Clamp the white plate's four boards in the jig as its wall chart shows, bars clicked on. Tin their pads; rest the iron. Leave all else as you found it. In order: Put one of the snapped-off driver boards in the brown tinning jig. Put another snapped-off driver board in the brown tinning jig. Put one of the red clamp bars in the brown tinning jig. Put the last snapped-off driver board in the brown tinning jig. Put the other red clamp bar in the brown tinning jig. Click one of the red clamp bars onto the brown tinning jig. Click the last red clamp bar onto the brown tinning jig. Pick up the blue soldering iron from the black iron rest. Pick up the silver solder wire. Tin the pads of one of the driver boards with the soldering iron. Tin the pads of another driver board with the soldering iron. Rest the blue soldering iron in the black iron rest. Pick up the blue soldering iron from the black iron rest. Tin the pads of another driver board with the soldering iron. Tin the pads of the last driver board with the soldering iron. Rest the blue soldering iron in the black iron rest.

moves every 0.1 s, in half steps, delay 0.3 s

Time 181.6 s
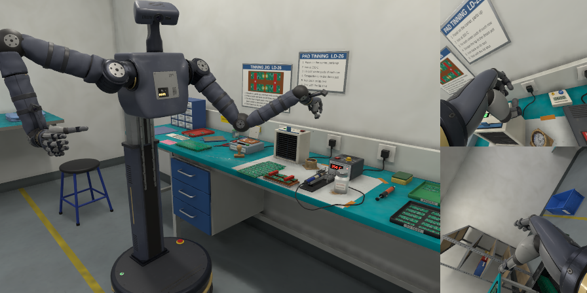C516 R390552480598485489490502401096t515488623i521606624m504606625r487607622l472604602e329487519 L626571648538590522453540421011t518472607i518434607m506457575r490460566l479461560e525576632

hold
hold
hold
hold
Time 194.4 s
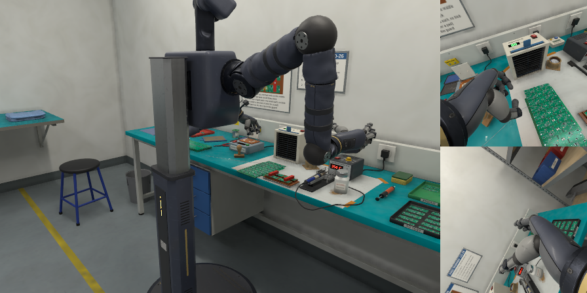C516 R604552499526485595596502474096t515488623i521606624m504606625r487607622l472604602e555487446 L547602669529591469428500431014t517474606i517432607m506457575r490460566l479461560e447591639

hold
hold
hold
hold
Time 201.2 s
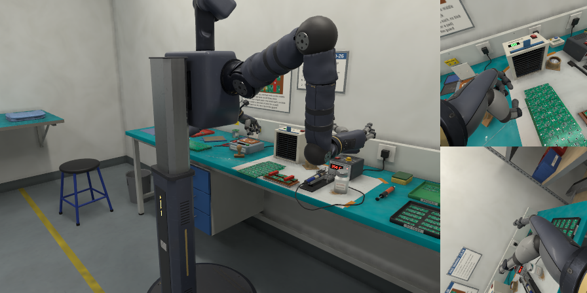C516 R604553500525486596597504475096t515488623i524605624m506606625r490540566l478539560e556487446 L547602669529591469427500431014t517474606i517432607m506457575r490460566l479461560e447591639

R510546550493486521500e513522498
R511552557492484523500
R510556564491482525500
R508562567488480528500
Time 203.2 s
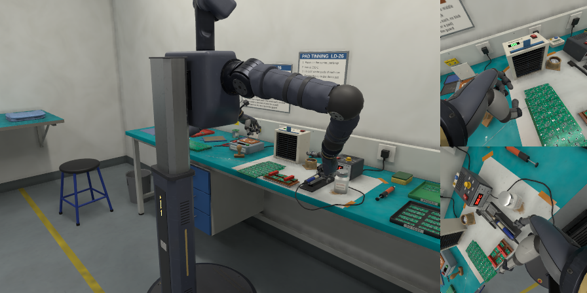C516 R600607563461539583562578493096t515488623i524605624m506606625r490540566l478539560e581527458 L547602669529591469427500431014t517474606i517432607m506457575r490460566l479461560e447591639

R496500516474498511500e510540528
R497498510475500509500e508538527
R497496505477500509500e507536526
R496494503477500509500
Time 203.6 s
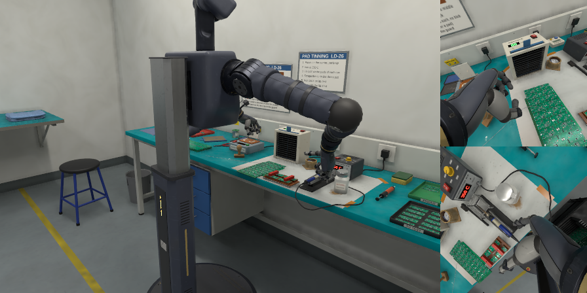C516 R599609567454550573554581478096t515488623i524605624m506606625r490540566l478539560e584537464 L547602669529591469427500431014t517474606i517432607m506457575r490460566l479461560e447591639

R497492501480502508500e504528522
R498492499484502505500e501528521
R498494499486502506500e500524518
R498494499488502505500
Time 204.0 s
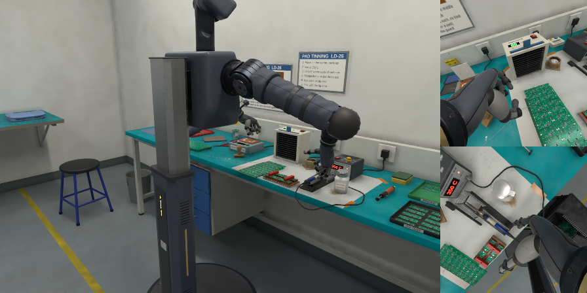C516 R598609568451559564549580464096t515488623i524605624m506606625r490540566l478539560e585544470 L547602669529591469427500431014t517474606i517432607m506457575r490460566l479461560e447591639

R498494499491502504500e502512513
R499494497494500503500
R499496497495500502500
hold
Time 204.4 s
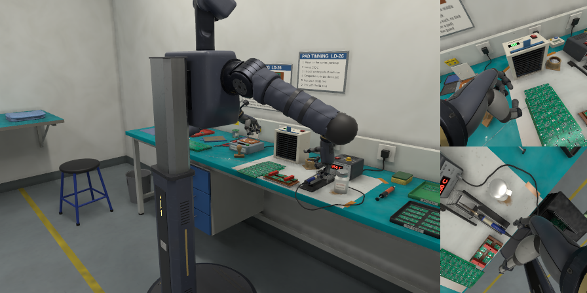C516 R598607567450563559545577455096t515488623i524605624m506606625r490540566l478539560e586549473 L547602669529591469427500431014t517474606i517432607m506457575r490460566l479461560e447591639

hold
hold
R499518502t500507501i500490501m500492500 L499522502t500499500l500500499
R499538502t500512501i500485501m500488500 L499548502t501494498i501506498m500500498r500500499l500500498
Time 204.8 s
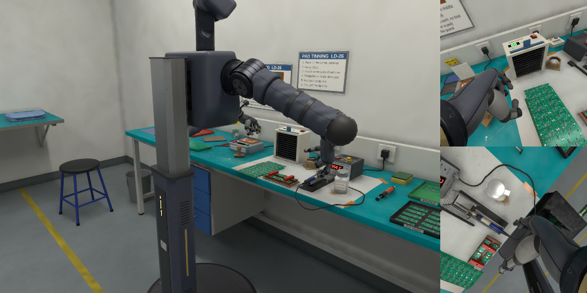C516 R598607567449565557544576453096t515488623i524605624m506606625r490540566l478539560e586550475 L547602669529591469427500431014t517474606i517432607m506457575r490460566l479461560e447591639

R498554499502500501500t500512501i500487500m500488500 L500580500t500497500i500503500m500500499r499500500l500500499
R500560500t500512500i500489500m500488500 L502600501t501494498i501506498m500500499r500500499
R500552500501500498500t500513500i500488500m500488500 L502606501t501487495i502512494m500500497r500500497l500499498
R500536500t500512500i500488500m500488500 L502596501t500501500i500501500m500500501r500500501l500500501
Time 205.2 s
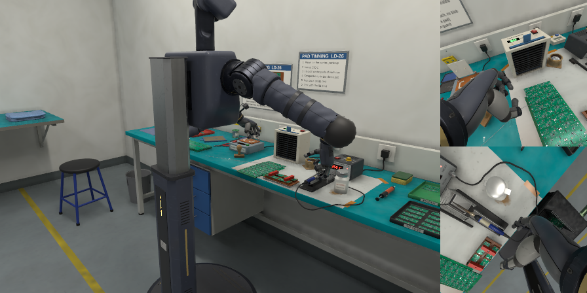C516 R598612567449564557544577453082t515497624i524592626m506597625r490540566l478539560e586551475 L547609669529591469427500431010t518471605i518435607m506457573r490460565l479461559e446591637

R500518500t500512500i500488500m500488500 L500574500501500498500t500497500i500504500m500500499r500500499l501500499
Rt500511500i500495500m500488500 L500548500t499507504i498493504m500500502r500500502l500500501
R500500500t500508500i500495500m500495500 L500522500l500500501
Rt500502500m500496500 Li499495502
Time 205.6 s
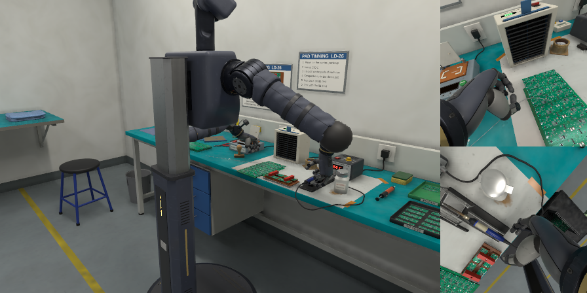C516 R597622567449564558544577454052t515512624i524578625m506581625r490540566l478539560e584555476 L547630669529591469427499431001t518465604i519441605m507457573r490460565l478461559e444593632

Rt500499500i500499500m500499500 L500500500
Rt500507499i499496499m500495499r500500499l501500499 Lt500499500
Rt500503500i500498500m500497500r499500500l501500500 Lt501497499i501503499
Rt501509499i499495500m500496499 Lt500499500i500502500
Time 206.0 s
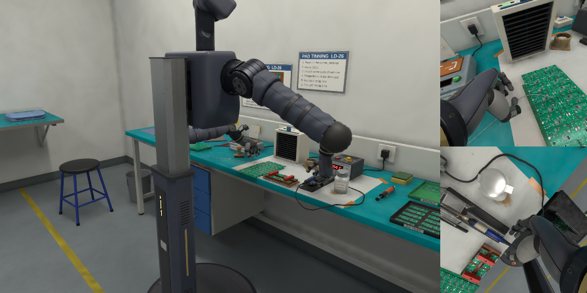C516 R598622567449564558544577454037t515520624i524572625m506573625r490540566l478539560e584556476 L547635669529590469427500431008t517469607i518436608m507457574r490460566l478461559e444593631

Rt502520495i499489498m500490497r500500497l500500498 Lt500497499i500503499r500500499l501500499
Rt500499500i500501500m500501500r501500500l500499500 Lt500501500i500500501r500500501l501500500
Rr500500501l500500501 Lt500501500r500500501
Ri501506501m500505502r500500502
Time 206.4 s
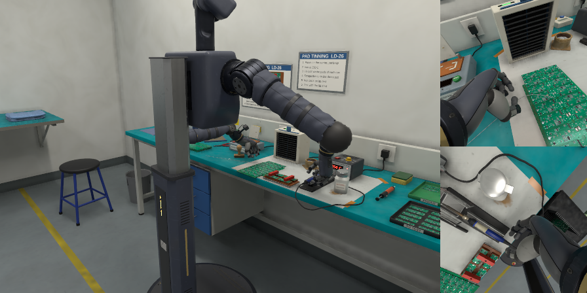C516 R597622567449564558544577454025t516528624i523567625m506568625r490540566l479539559e584556476 L547635669529591469427500431005t518468606i518438607m507457574r490460566l478461559e444593631

hold
hold
hold
hold
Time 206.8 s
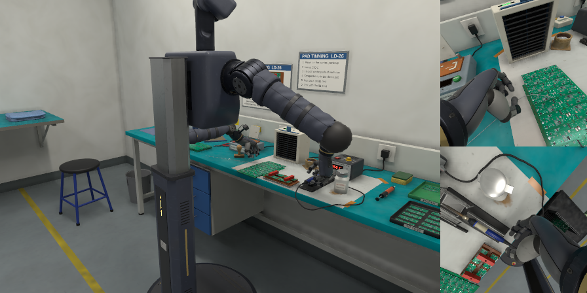C516 R598622567449564558544577454029t515525624i524569625m506569625r490540566l479539560e584556476 L547634669529591469427500431005t517468606i518438608m507457574r490460567l479461559e444593631

hold
hold
hold
hold
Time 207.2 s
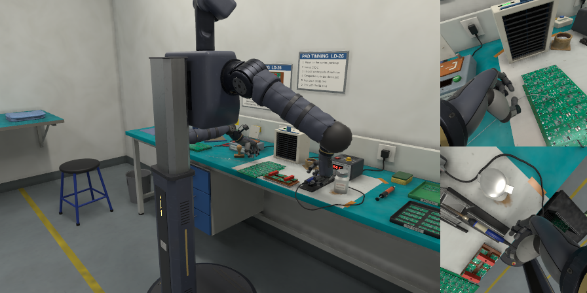C516 R598622567449564558544577454029t515524624i524569625m506569625r490540566l479539560e584556476 L547634669529591469427500431006t517468606i518438608m507457574r490460567l479461559e444593631

hold
hold
hold
hold
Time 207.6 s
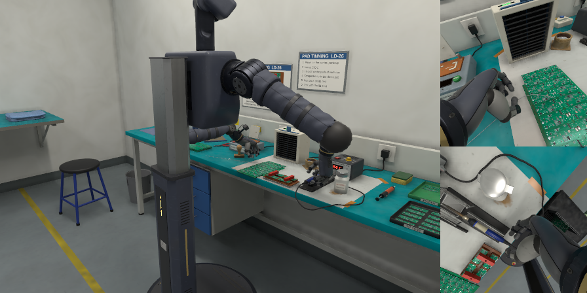C516 R598622567449564558544577454029t515524624i524569625m506569625r490540566l479539560e584556476 L547634669529591469427500431006t517468606i518438608m507457574r490460567l479461559e444593631

hold
hold
hold
hold
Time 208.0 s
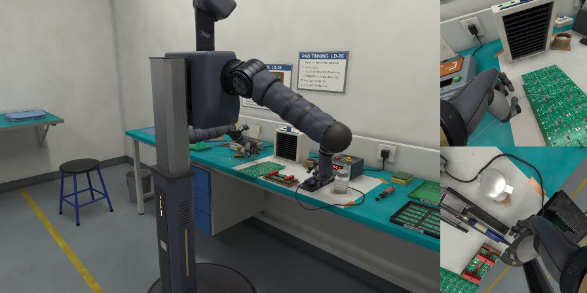C516 R598622567449564558544577454029t515524624i524569625m506569625r490540566l479539560e584556476 L547634669529591469427500431006t517468606i518438608m507457574r490460567l479461559e444593631

hold
hold
hold
hold
